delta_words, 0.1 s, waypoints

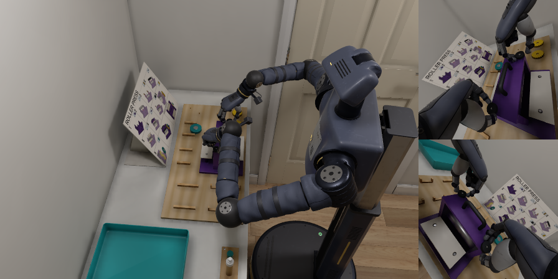R 87 1184 1214, 1 100 1, -97 1 -25, 29, tips 14 25 124, 24 69 125, 7 69 125, -9 40 62, -21 40 55. L 22 1181 1050, 0 100 0, 62 0 -78, 12, tips 15 -27 124, 15 -64 125, 6 -44 74, -10 -41 66, -21 -39 59. Base. Camera 2147, 0 73 68, 100 0 0

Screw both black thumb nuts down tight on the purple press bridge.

R left 1 up 1 ccw 14 open 1t500500500i500500500m500500500r499500503l500500503 L left 1 near 1 cw 11 close 12t502485496i502513496m500500497r500500498l500500498 B500500500
